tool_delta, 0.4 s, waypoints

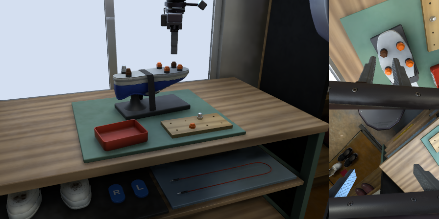R 445 27 717, 0 100 0, -96 0 28, 110. L 35 199 999, 0 100 0, -6 0 -100, 31. Base. Camera 406, 0 39 92, 100 -1 0

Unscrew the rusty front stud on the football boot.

R500500500500500500500 L499500542500500499497 B500500500
